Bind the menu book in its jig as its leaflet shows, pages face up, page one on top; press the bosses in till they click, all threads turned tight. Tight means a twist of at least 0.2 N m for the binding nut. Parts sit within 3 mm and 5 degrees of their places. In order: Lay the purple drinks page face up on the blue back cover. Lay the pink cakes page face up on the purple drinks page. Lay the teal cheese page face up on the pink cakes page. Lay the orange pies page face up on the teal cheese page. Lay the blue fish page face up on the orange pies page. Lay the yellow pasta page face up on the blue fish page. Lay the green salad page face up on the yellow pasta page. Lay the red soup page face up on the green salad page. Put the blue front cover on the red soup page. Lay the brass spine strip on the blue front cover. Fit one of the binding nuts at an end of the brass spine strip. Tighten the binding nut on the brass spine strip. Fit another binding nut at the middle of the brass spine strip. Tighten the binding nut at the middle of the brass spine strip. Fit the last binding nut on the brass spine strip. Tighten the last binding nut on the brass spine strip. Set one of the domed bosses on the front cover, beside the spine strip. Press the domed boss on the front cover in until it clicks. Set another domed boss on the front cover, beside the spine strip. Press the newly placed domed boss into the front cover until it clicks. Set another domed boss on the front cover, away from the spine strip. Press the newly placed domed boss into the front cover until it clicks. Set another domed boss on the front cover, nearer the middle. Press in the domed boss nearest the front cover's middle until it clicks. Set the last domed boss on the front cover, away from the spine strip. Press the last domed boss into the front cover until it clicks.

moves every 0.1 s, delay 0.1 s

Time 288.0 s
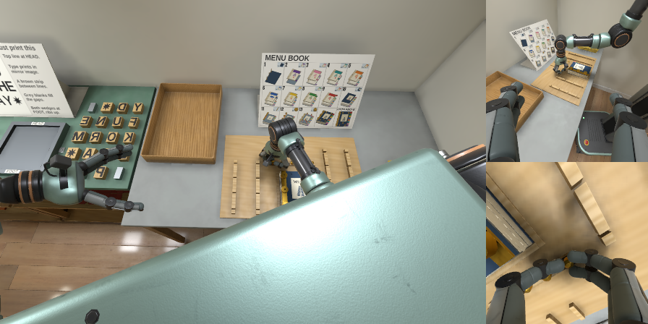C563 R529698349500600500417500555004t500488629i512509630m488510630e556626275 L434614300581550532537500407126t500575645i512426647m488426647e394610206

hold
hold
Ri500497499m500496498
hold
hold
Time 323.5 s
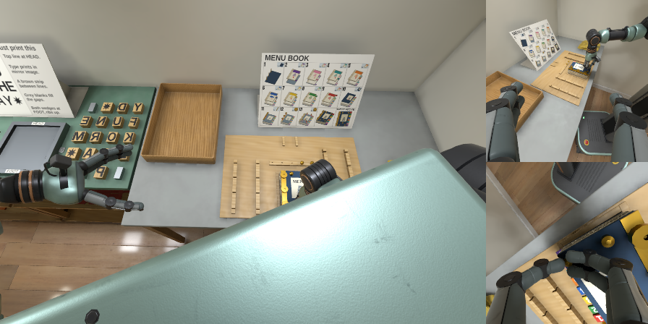C563 R558688300518598487419522555001t500489630i512507630m488507631e583616238 L434614301581550532537500407126t500575645i512426647m488426647e394611207

R500500499
hold
R501500500
hold
hold
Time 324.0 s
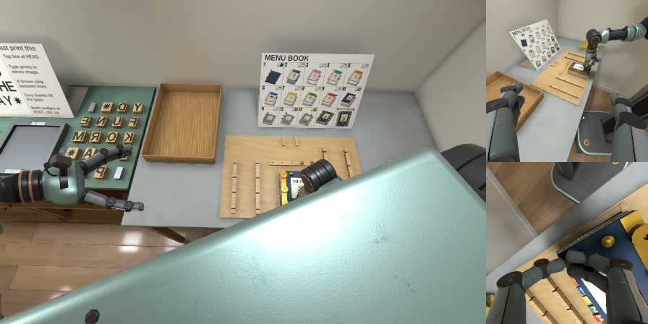C563 R558688300518598487419522555001t500489630i512507630m488507631e583616238 L434614301581550532537500407126t500575645i512426647m488426647e394611207

hold
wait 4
Rm500497498
Rt500502498i500500499m500500499
Rt500498499i500505500m500505500
Rt500495500i500508500m500508500
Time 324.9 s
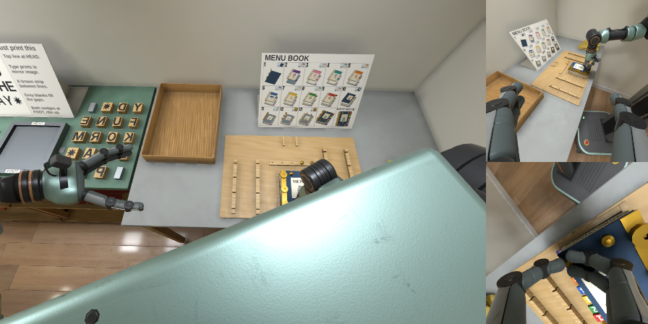C563 R558688300518598487419522555002t500489629i512508630m488508630e583616238 L434614301581550532537500407126t500575645i512426647m488426647e394611207

Rt500494501i500509501m500508501
R500499500t500496500i500508501m500508501
Ri500504501m500504501
Ri500501500m500501500
Ri500499500m500499500
R500500499
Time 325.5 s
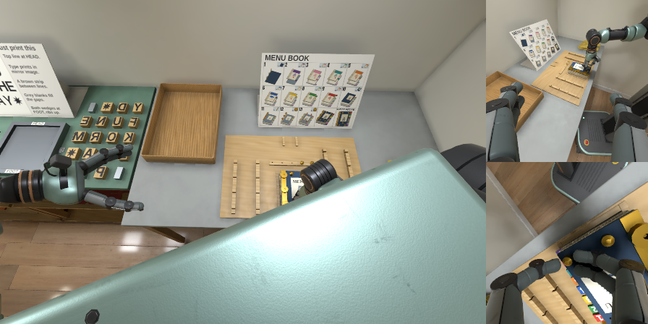C563 R558688300518598487419522555016t500483629i512516631m488516631e583616238 L434614301581550532537500407126t500575645i512426647m488426647e394611207

R500501499
hold
hold
R501499499
hold
hold
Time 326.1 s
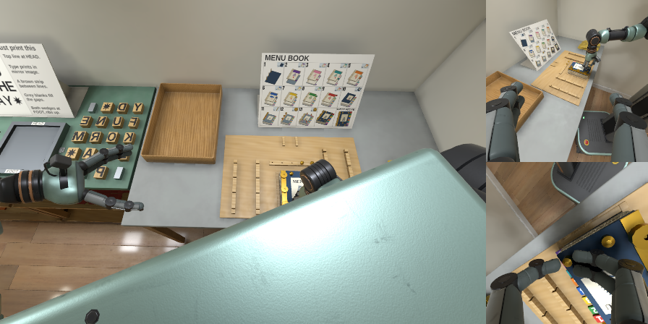C563 R558689300518598487419522555015t500483629i512515631m488515631e583616238 L434614301581550532537500407126t500575645i512426647m488426647e394611207

hold
R500498499t500501500i500499500m500499500
R500497499501500501500t500503499i500497499m500497499
R501496499504500505500t500501500i500499500m500499500
R502496499507500509500
R502496499508500512500
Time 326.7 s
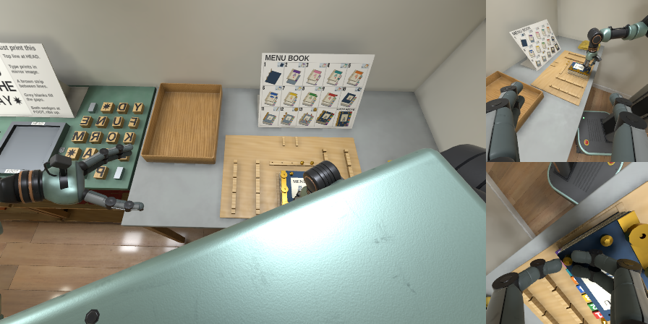C563 R558687300511599492418514556012t500485629i512514630m488514630e590612236 L434614301581550532537500407126t500575645i512426647m488426647e394611207

R500496499508500512500
R495497503505500507500
R490499506502500503500
R491503505
R497506501
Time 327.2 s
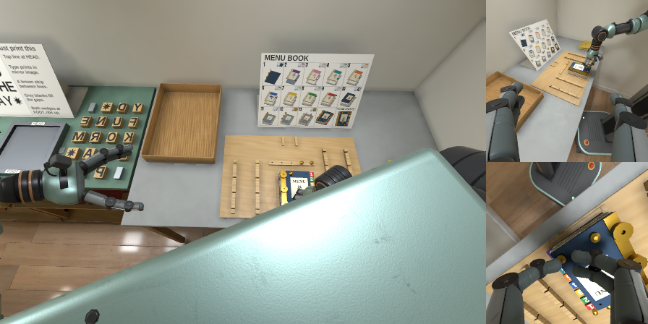C563 R555687302500600500417500556013t500484629i512514630m488514631e595609236 L434614301581550532537500407126t500575645i512426647m488426647e393611207

R502508499
R503510498t500500502
Rt500499503
Rt500498505
Rt500497506
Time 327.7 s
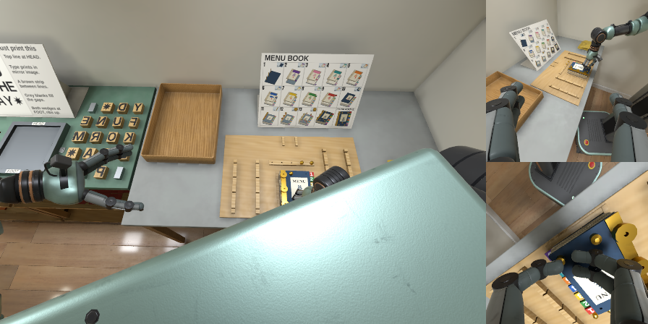C563 R555689302500600500417500556010t500487625i512514630m488514631e594609237 L434614301581550532537500407126t500575645i512426647m488426647e393611208

R500506500t500497507
R500505500t500493508i500503500m500503500
R499498500t500492508
R499490502t500491509
R501485510t500492506
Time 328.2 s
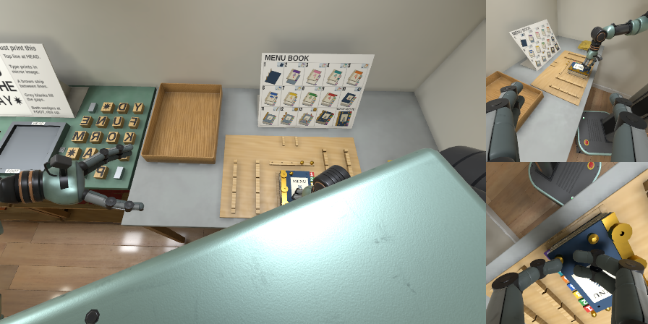C563 R555686302500600500417500556018t500481632i512517630m488517631e596609237 L434614301581550532537500407126t500575645i512426647m488426647e394611207

R502482522t500497501
R504487540t500502497
R506496556t500504496
R506504564500501500500
R506510564
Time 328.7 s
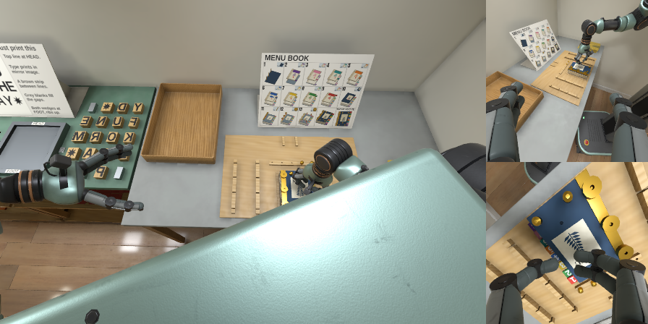C563 R557682325500600500418500557019t500481630i512517630m488517631e597613258 L434614301581550532537500407126t500575645i512426647m488426647e393610207

R505521557
R504530549
R503531534
R502525519
R501514507
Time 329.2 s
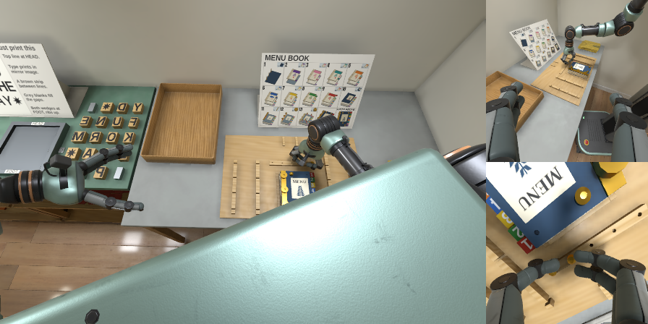C563 R559696348500600499418500557018t500482630i512517630m488517631e584619274 L434614300581550532537500407126t500575645i512426647m488426647e394610206

hold
R500500499
hold
hold
hold
R500501499t500505500i500495500m500495500
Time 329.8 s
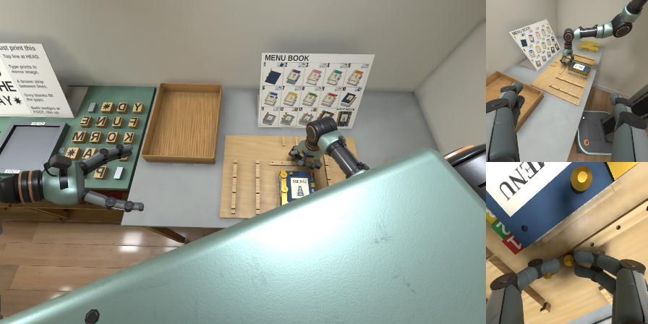C563 R559697349500600500418500557018t500482630i512517630m488517631e583620275 L434614300581550532537500407126t500575645i512426647m488426647e393610207

R500502499
Ri500495500m500495500
R501500500t500504500i500495500m500495500
R501500499i500495500m500495500
Rt500504499i500495500m500495500
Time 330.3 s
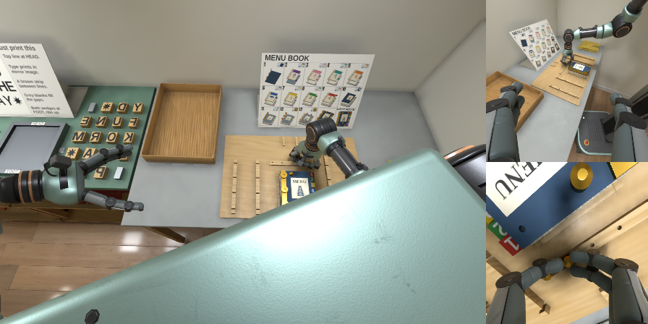C563 R559698349500600500418500557005t500488630i512510631m488510631e582620275 L434614300581550532537500407126t500575645i512426647m488426647e393610207

Rt500500499i500499500m500499500
Rt500502498i500499499m500499499
Rt500503497i500498498m500497498
hold
Rt500504498i500497498m500496498
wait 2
Rt500503499i500497499m500498499
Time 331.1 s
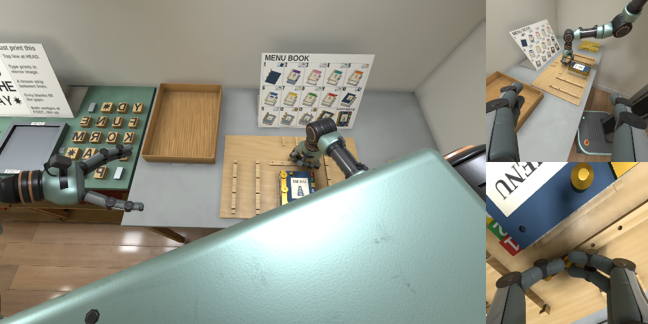C563 R559698349500600500418500557003t500489629i512509630m488508631e582620275 L434614300581550532537500407126t500575645i512426647m488426647e393610207

hold
hold
hold
R500496500
R500491499
R500481496501502500500
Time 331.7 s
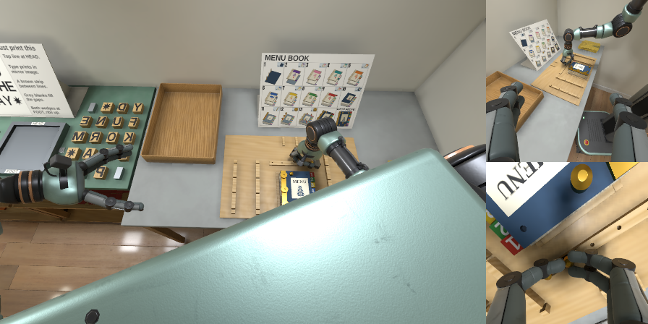C563 R559697349500600500418500557003t500489629i512509631m488508631e583620275 L434614300581550532537500407126t500575645i512426647m488426647e393610207

R498473489501506500500
R495473470500516500500
R492480452500526501500
R490488442500531501500
R489494440499532500500
